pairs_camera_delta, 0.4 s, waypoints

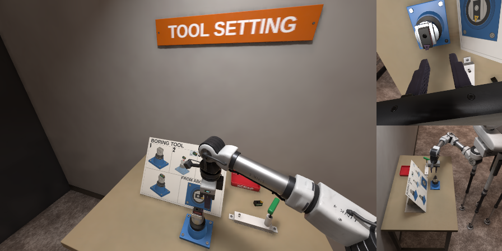R 74 275 526, 1 91 41, 27 -40 88, 34. Base. Camera 640, 0 -91 -41

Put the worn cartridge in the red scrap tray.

position x=-38 y=+11 z=-6 rotation rx=+0.1 ry=+2.3 rz=+1.1 | base forward=+0 left=+0 turn_left=+0.0
